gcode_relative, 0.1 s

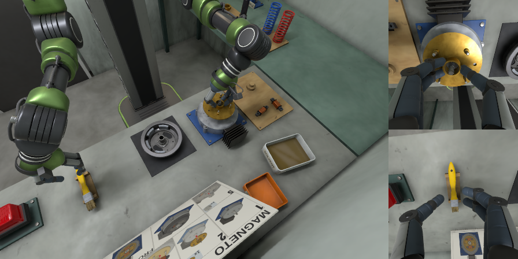R 550 -437 103, -1 0 -100, -1 100 0, 34, tips 0 -26 145, 12 25 146, -12 25 146. L 580 94 109, -1 0 -100, -14 -99 0, 24, tips 0 20 144, 12 -22 146, -12 -21 146. Base. Camera 884 -219 665, -40 28 -87, 54 84 1

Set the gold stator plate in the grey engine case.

T1 G91 G1 X0.0 Y0.0 Z0.0 A0.0 B0.0 C0.0 S34.0
T2 G91 G1 X0.3 Y-0.7 Z-0.3 A0.0 B0.0 C0.0 S9.8
